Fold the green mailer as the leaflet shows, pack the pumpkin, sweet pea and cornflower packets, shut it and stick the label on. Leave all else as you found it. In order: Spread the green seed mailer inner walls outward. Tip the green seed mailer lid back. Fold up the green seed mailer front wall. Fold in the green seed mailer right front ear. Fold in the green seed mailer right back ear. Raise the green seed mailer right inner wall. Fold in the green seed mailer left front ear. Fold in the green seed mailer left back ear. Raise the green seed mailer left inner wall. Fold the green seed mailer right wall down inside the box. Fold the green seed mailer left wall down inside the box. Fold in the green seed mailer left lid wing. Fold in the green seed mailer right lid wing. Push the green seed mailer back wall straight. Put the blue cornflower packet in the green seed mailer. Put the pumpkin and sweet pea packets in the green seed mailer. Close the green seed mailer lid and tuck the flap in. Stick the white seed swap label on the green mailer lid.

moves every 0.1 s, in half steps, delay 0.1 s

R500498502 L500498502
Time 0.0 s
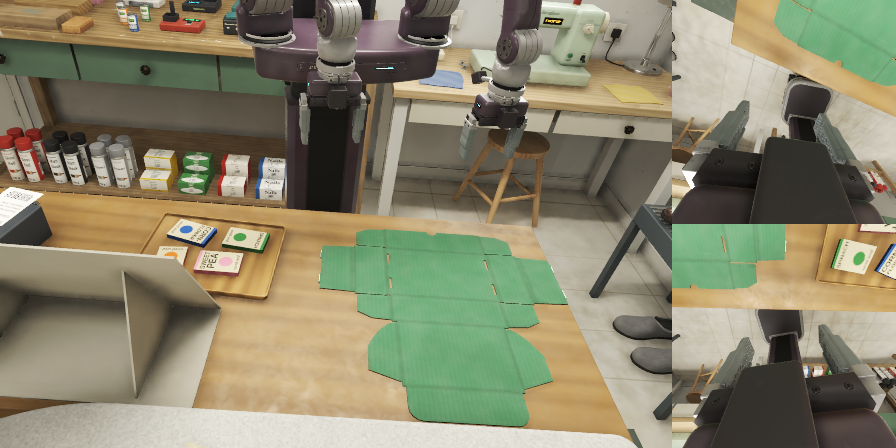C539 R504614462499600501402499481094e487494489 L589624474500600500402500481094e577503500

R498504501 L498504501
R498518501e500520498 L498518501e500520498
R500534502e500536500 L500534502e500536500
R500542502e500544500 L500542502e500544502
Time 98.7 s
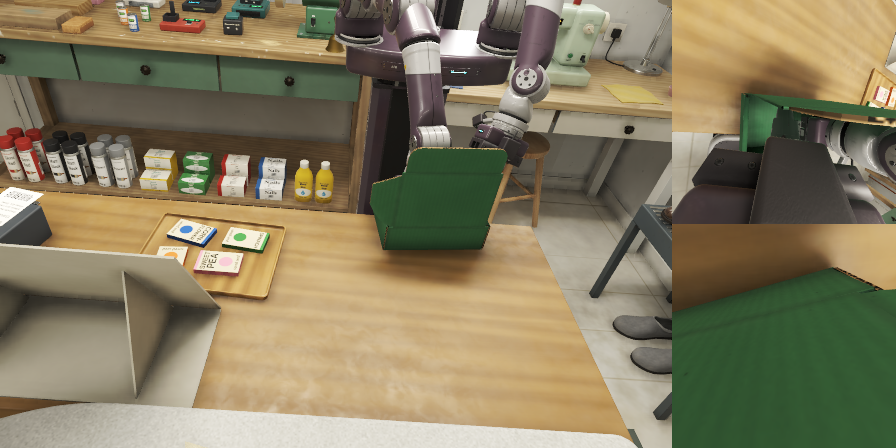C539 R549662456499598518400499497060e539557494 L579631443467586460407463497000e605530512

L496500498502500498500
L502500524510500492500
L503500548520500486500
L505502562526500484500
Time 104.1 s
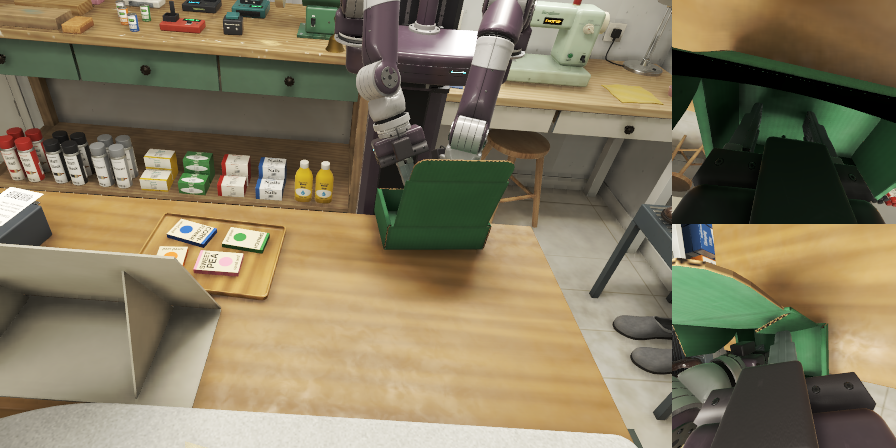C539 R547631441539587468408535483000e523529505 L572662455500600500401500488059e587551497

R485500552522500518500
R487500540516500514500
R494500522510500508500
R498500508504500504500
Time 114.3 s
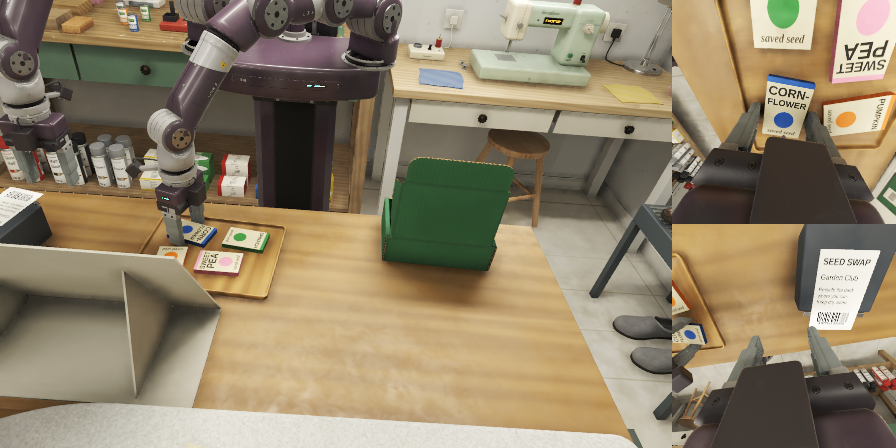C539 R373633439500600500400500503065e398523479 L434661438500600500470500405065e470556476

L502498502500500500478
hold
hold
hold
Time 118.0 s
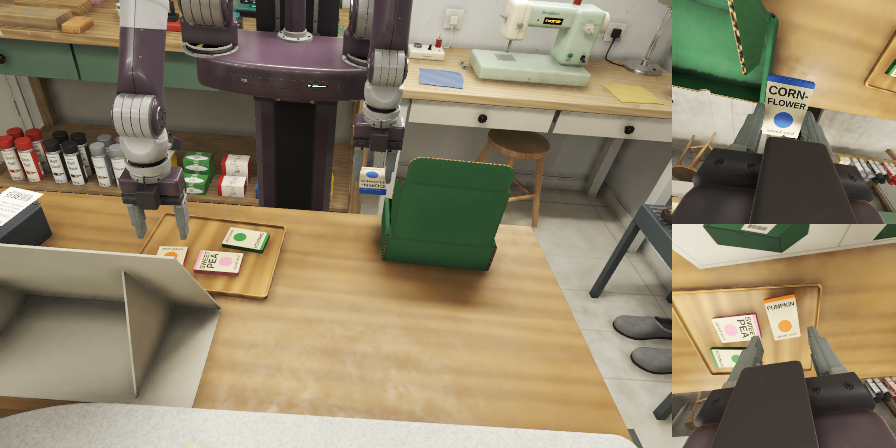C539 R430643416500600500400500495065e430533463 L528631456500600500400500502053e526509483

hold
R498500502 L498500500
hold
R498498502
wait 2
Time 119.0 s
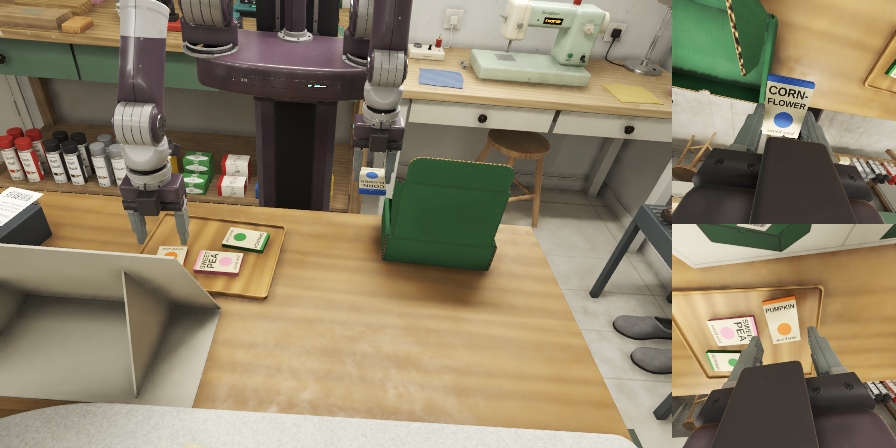C539 R429648416500600501400500494065e430536462 L528632456500600500400500502053e526509483

R500550502498498500500
R500544502
R500534502
R500526502
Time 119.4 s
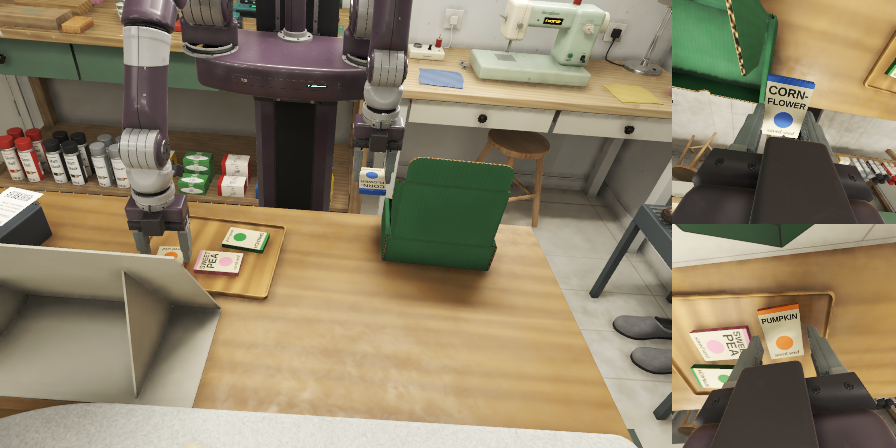C539 R429658416500600500400500494065e430544459 L528632456500600500400500502053e526509483

R500516502
hold
hold
R500498502500500500479
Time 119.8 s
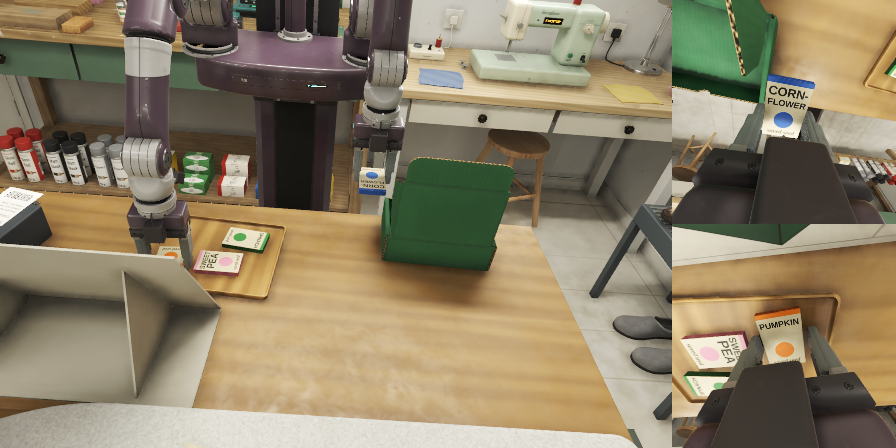C539 R429661416500600500400500494065e430547458 L528632456500600500400500502053e526509483

hold
hold
hold
R500494502
R500480502
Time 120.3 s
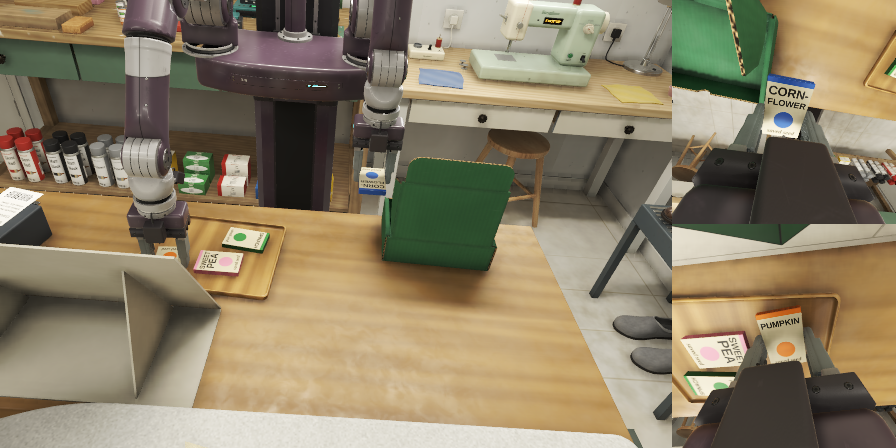C539 R429661416500600500400500494053e430547458 L528632456500600500400500502053e526509483

R500464502
R500454502
R500456502
R500474504
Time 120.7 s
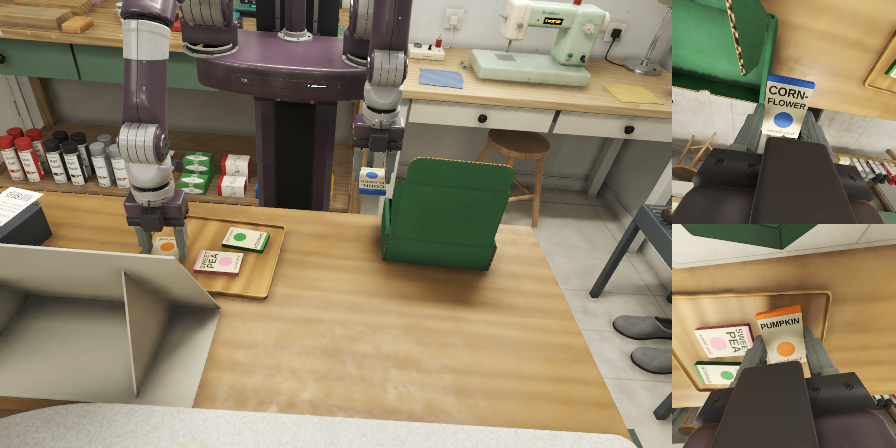C539 R429654416500600500400500494053e430542460 L528632456500600500400500502053e526509483

R500490502
hold
hold
R506500502500490500500
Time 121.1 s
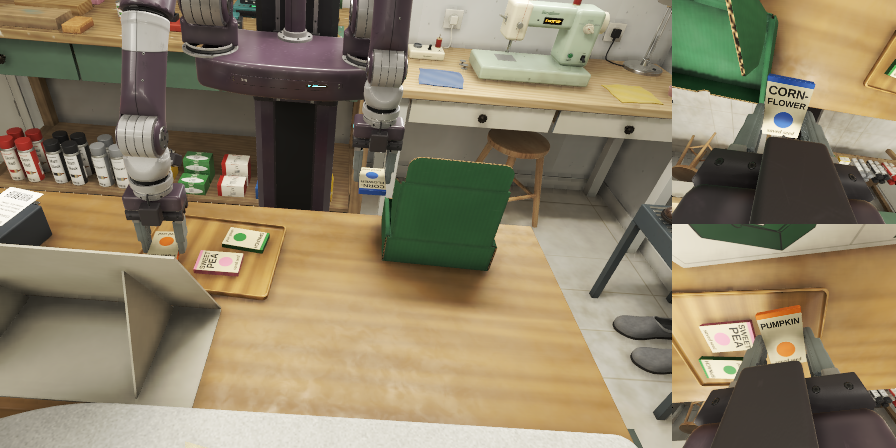C539 R429652416500600500400500494053e430540460 L528632456500600500400500502053e526509483

R512500504500478500500
R516498504500470500500
R516498504500466500500
R518500504500464500500
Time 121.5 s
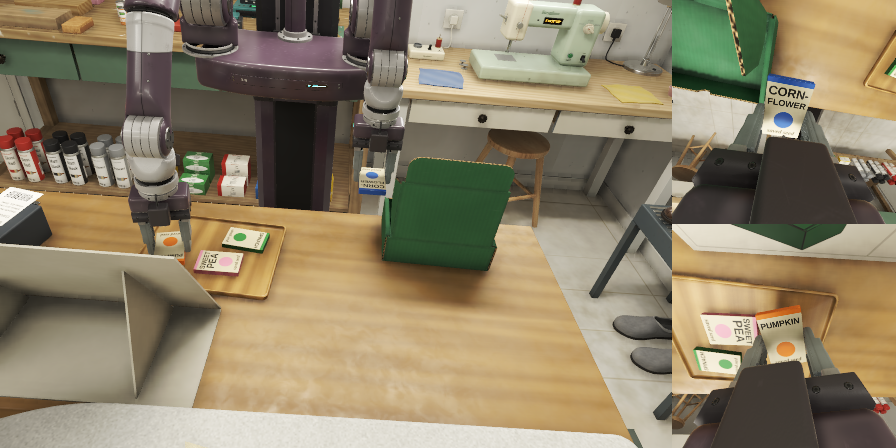C539 R432652416500600500403500476053e431540460 L528632456500600500400500502053e526509483

R518500502498464500500
R518500502498464500500
R518498504500464500500
R518498504500464500500
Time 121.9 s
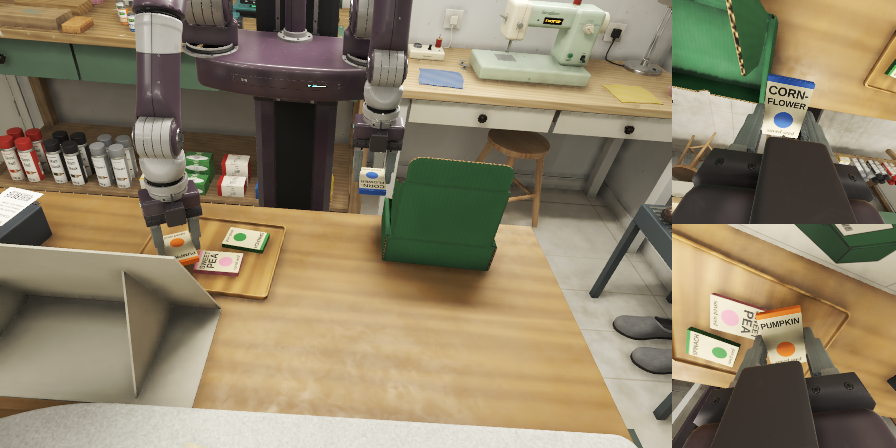C539 R436652416500600500413500451053e434540461 L528632456500600500400500502053e526509483

R518500504500466500500
R518500504500466500500
R518498504500464500500
R518498504500464500500
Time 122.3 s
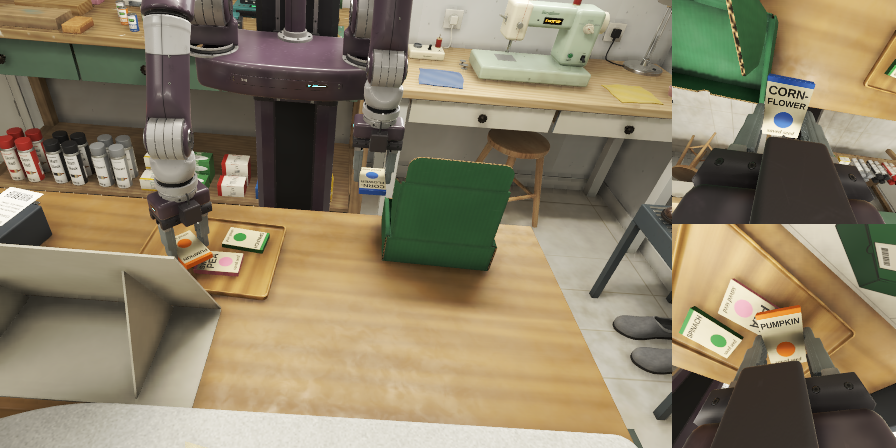C539 R440652417500600500429500429053e436540461 L528632456500600500400500502053e526509483

R516500504500466500500
R516500502500466500500
R518500502498464500500
R518500504498464500500
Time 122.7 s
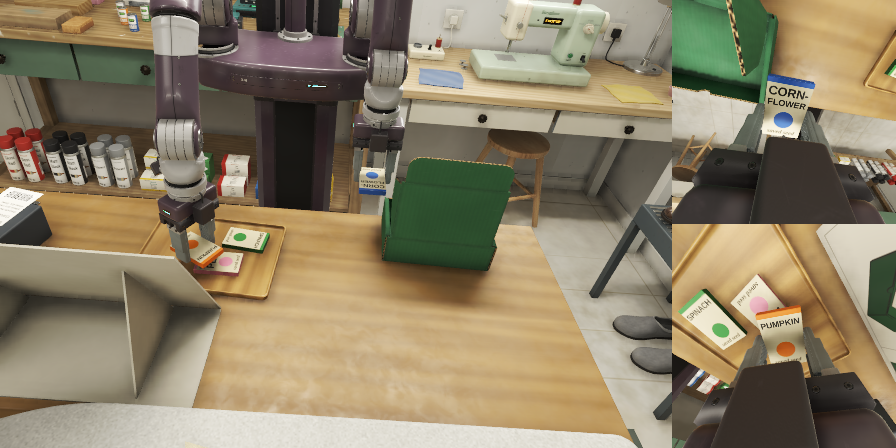C539 R443653417500600500451500413053e438540461 L528632456500600500400500502053e526509483

R518498504500464500500
R518498504500466500500
R518500504500466500500
R516504504500464500500
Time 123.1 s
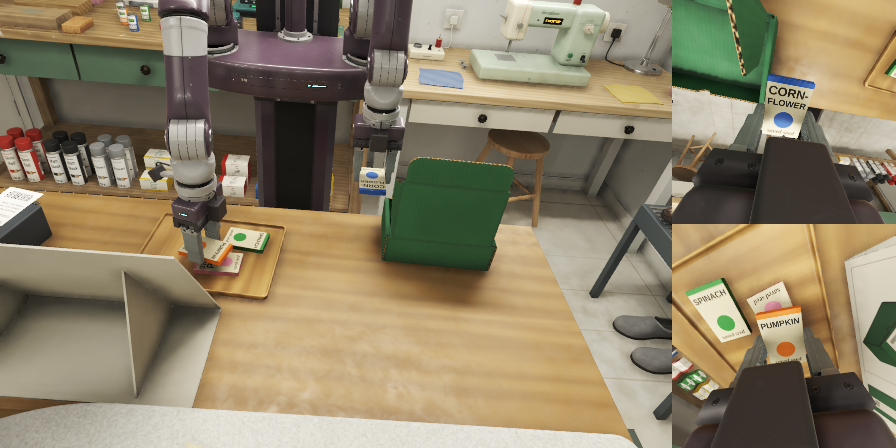C539 R448653418500600500476500403053e441540461 L528632456500600500400500502053e526509483

R516510502500466498500
R512520502500478498500
R506526504500488500500
R502516502
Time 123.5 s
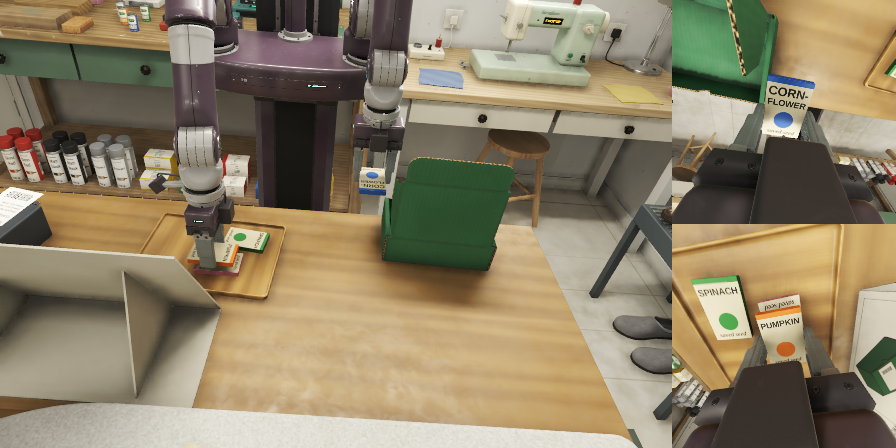C539 R450656418500600501496501400053e443543461 L528632456500600500400500502053e526509483

R500504502498498500512
hold
hold
hold
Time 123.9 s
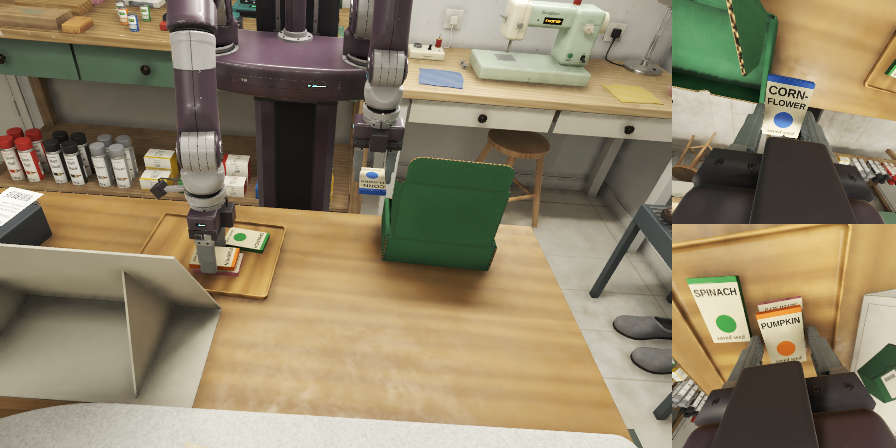C539 R451658418500600500498500400065e443544460 L528632456500600500400500502053e526509483

hold
R498504502
R498510502
R500512502
R500510502
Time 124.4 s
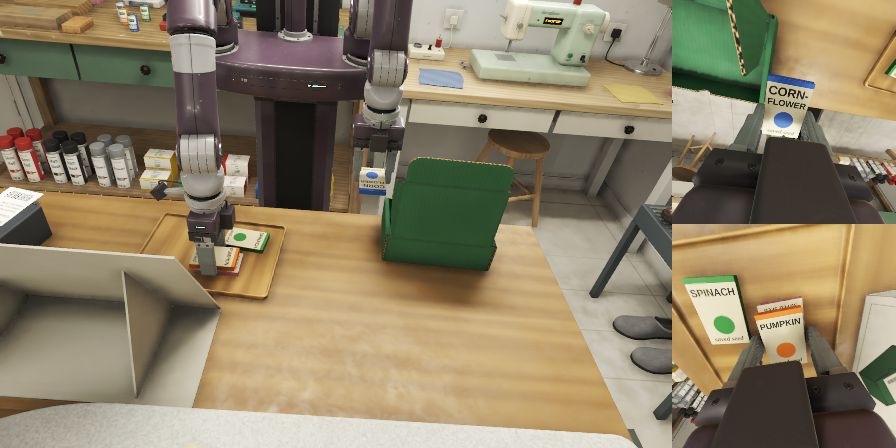C539 R450660418500600500498500400065e443545460 L528632456500600500400500502053e526509483

R500506502
hold
hold
R500498502500500500479
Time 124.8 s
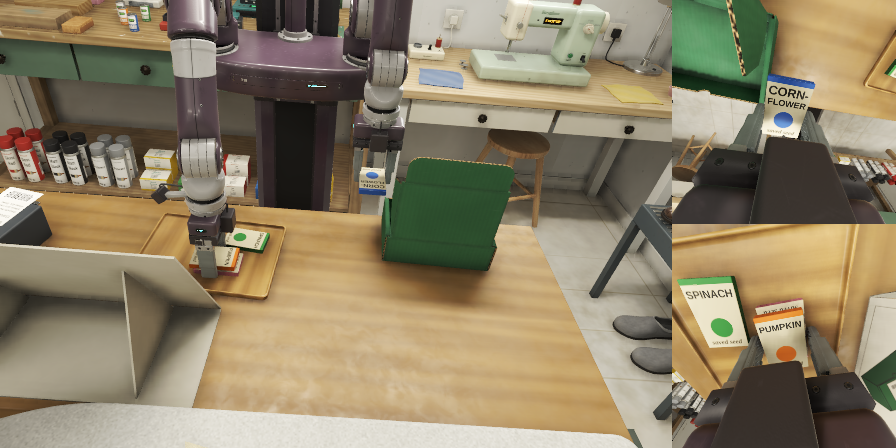C539 R451661418500600500498500400065e443547459 L528632456500600500400500502053e526509483

hold
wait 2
R500496502
R500480502
R498460502
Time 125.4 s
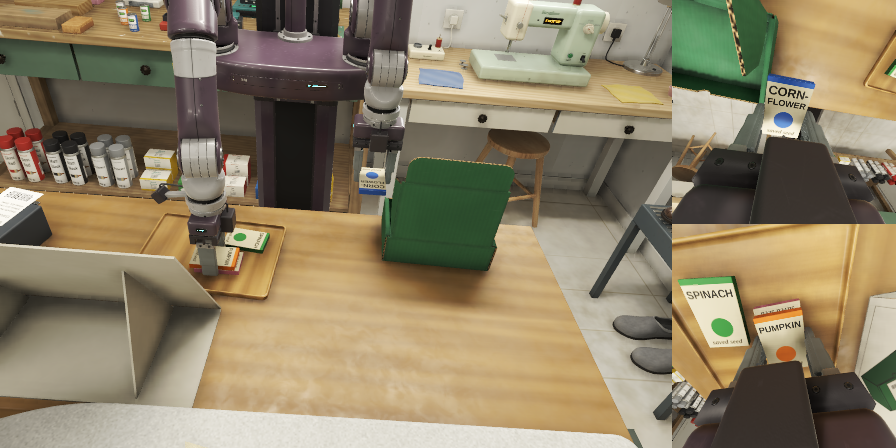C539 R451661418500600500498500400054e444547459 L528632456500600500400500502053e526509483

R498434504
R500414504500502500500
R506410514502512500500
R510420526502522500500
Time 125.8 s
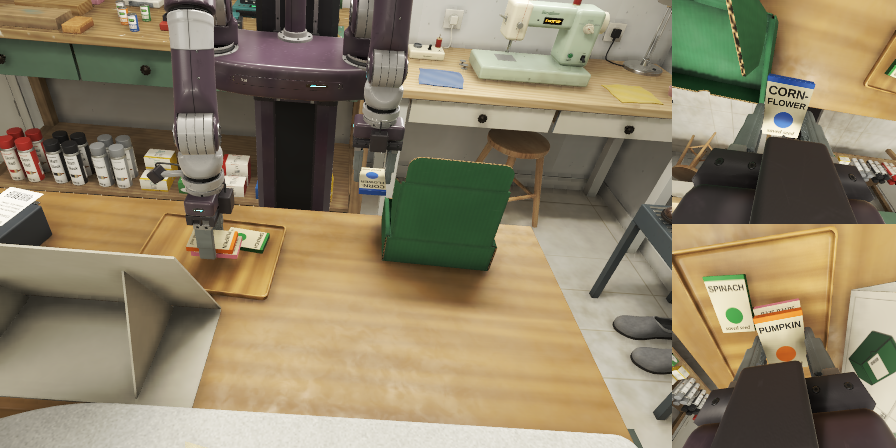C539 R451648418500600499497499400054e443536463 L528632456500600500400500502053e526509483

R511442534502530500500
R513464536502534500500
R515480538502536500500
R515488538500536500500
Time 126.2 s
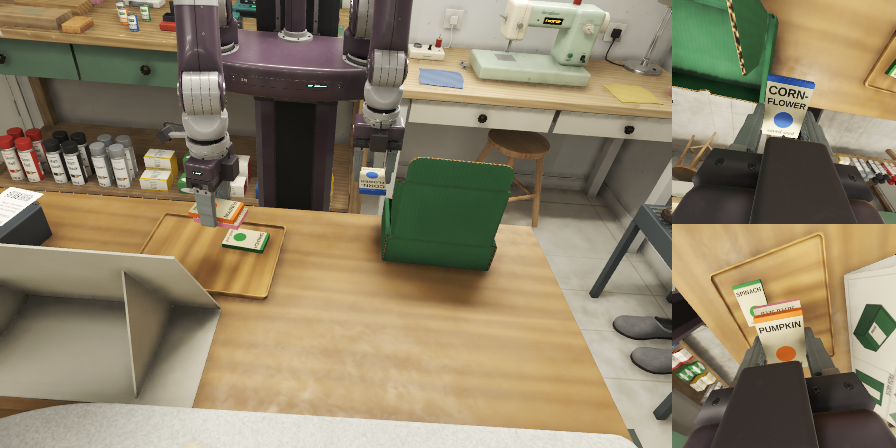C539 R453635424500600500477500403054e444525470 L528632456500600500400500502053e526509483

R515490538500536498500
R515492538502536498500
R515494538502536500500
R515494536500536500500
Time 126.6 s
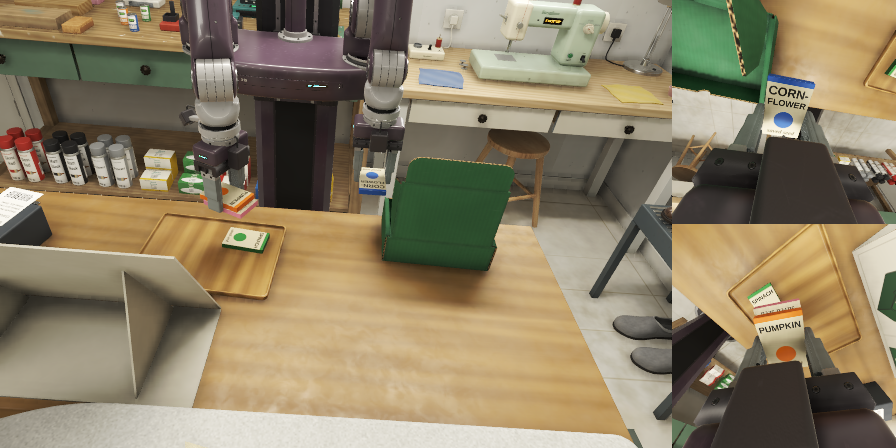C539 R457633432500600500451500413054e446520474 L528632456500600500400500502053e526509483

R517494534500536500500
R517494530502536500500
R520494526502536498500
R522496524500536498500
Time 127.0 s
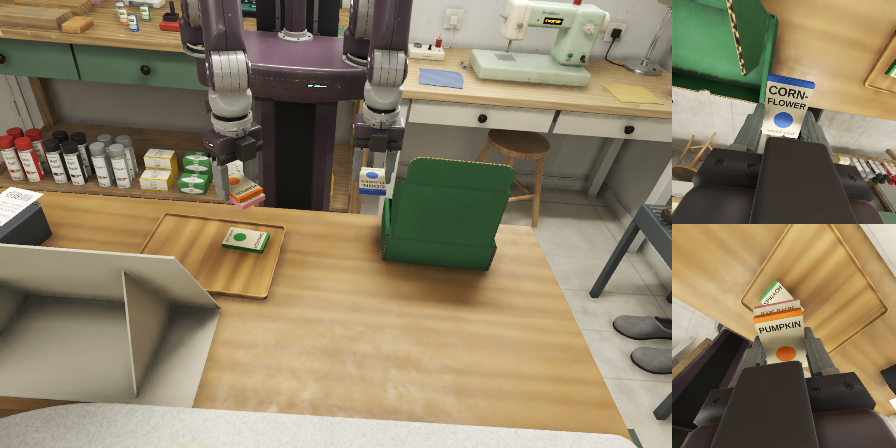C539 R460632439500600500429499430054e448517478 L528632456500600500400500502053e526509483

R524496522500536500500
R524496520502536500500
R526496516502536498500
R528498513500536498500
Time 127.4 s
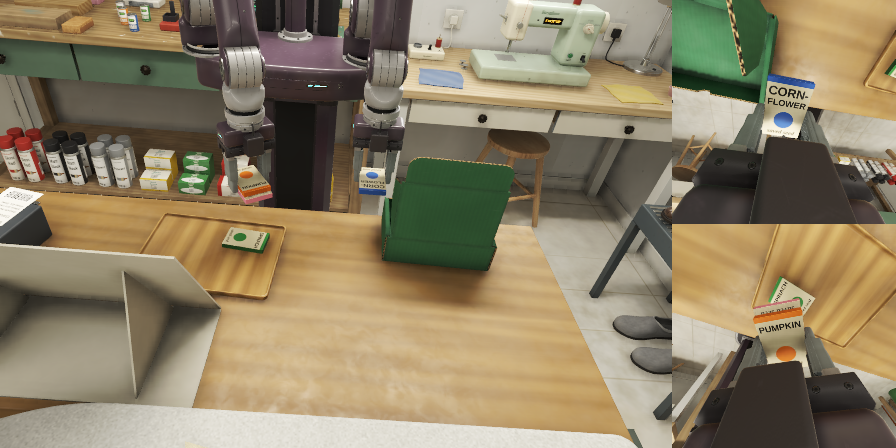C539 R465632444500600500412500452054e451516481 L528632456500600500400500502053e526509483

R528498509500534500500
R530498505500534500500
R532498505500536498500
R530498503500536498500
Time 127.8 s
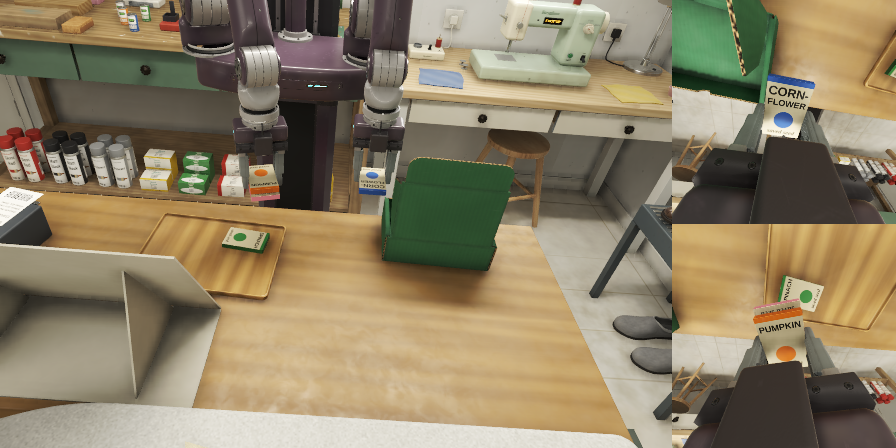C539 R472632445499600500403500477054e455517482 L528632456500600500400500502053e526509483

R528496501500532498500
R522496500500526500500
R512498502500514500500
hold
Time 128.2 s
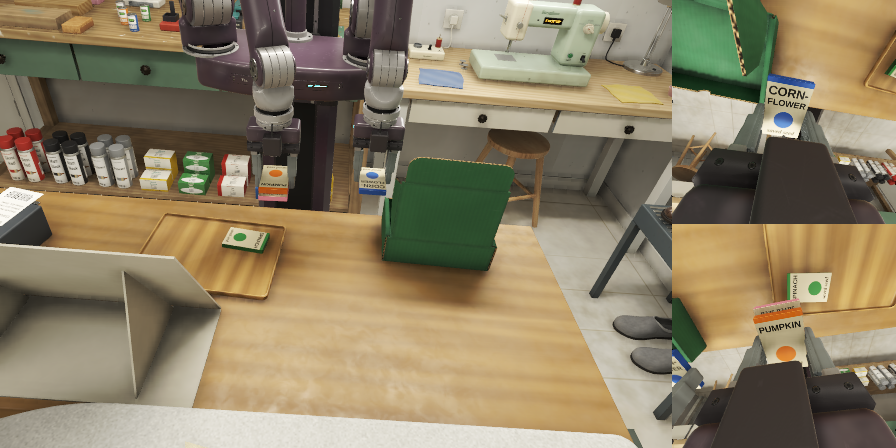C539 R478631445500600500400500501054e458518482 L528632456500600500400500502053e526509483

hold
hold
hold
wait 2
B499502500
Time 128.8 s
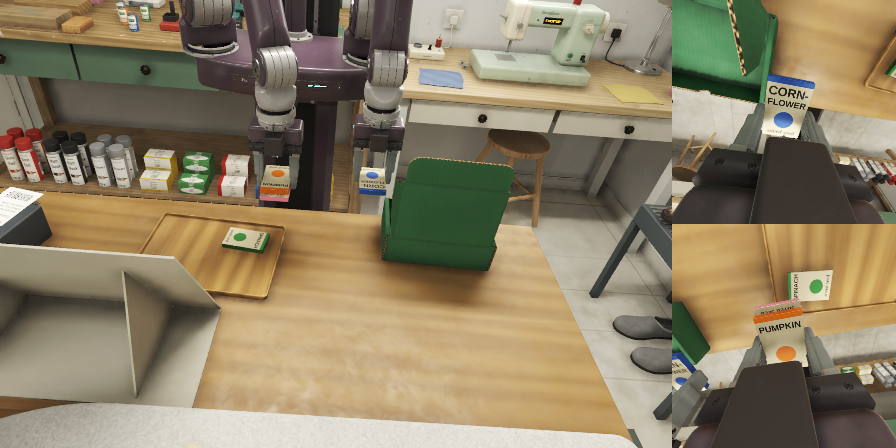C539 R478631445500600500400500503054e458518482 L528632456500600500400500502053e526509483

B498504499
B498505499
B497506499
B497507498
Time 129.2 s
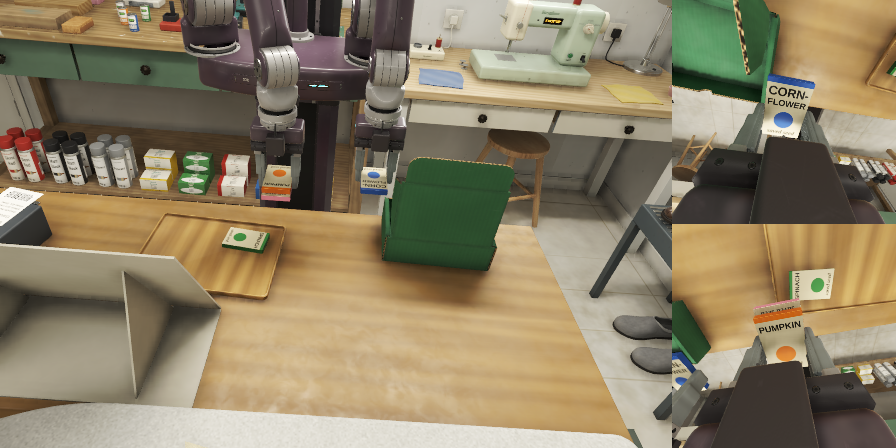C539 R480631446500600500400500503054e460518483 L529632457500600500400500503053e527509483

B496508498
B496508498
B496509498
B496509498
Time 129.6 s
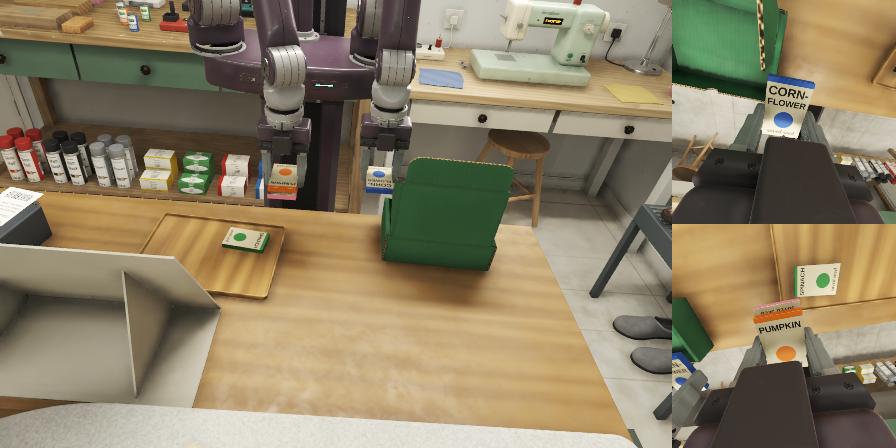C539 R482631447500600500400500503054e463518484 L532632458500600500400500503053e530509485

B495509498
B495509498
B496509498
B497508499
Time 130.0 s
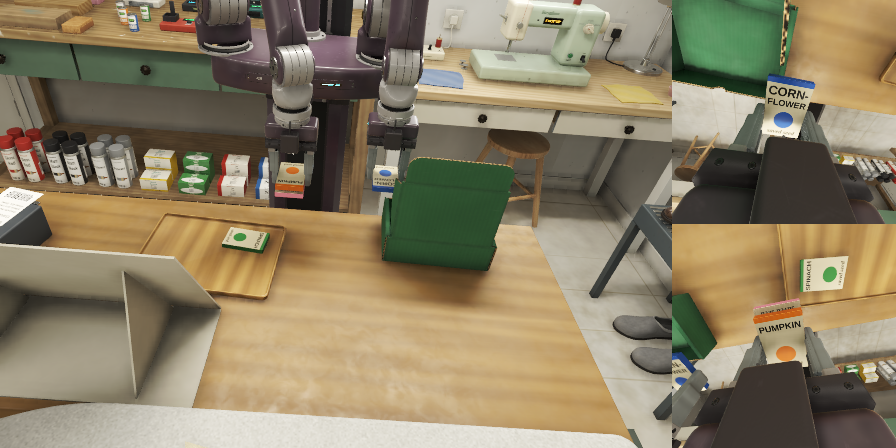C539 R486631449500600500400500504054e466518486 L535632459500600500400500504053e534509486

B497507499
B497506499
B497505499
B498504499
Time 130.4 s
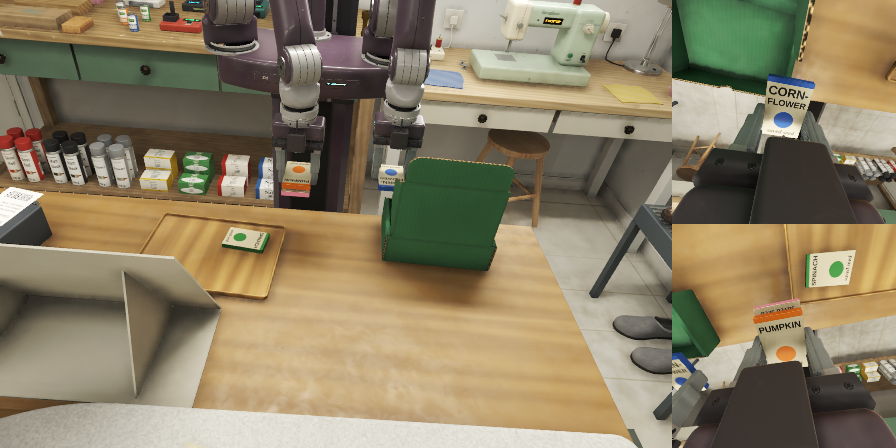C539 R489632450500600500400500504054e469518488 L538632460500600500400500504053e537509487

hold
B500501499
B500501500
B499502500
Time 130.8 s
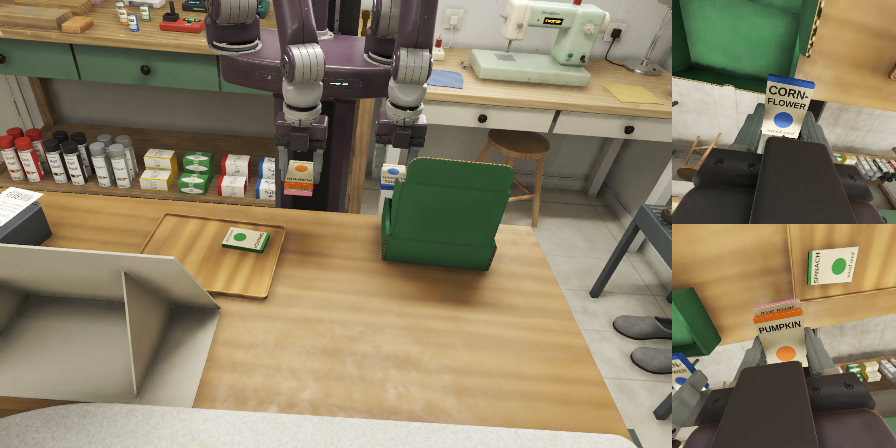C539 R490631451500600500400500505054e470518488 L539632461500600500400500504053e538509488

B498504499
B497505499
B497506499
B497507498
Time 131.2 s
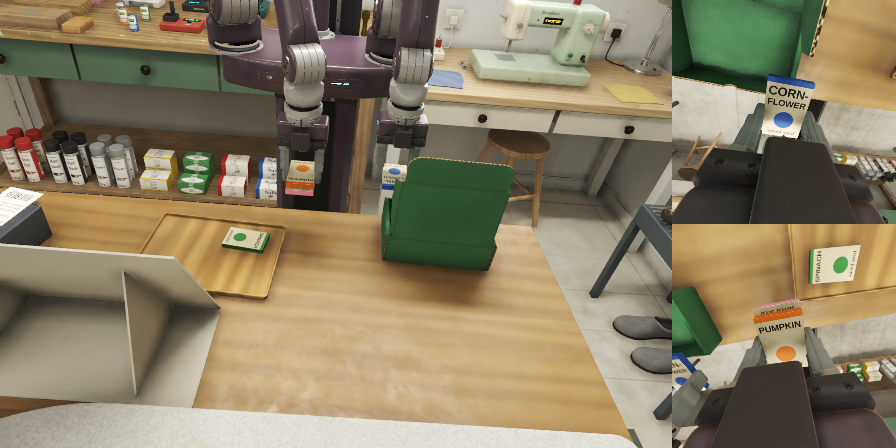C539 R491631452500600500400500505054e472518489 L540632461500600500400500505053e539509488

B496508498
B496509498
B496509498
B496509498
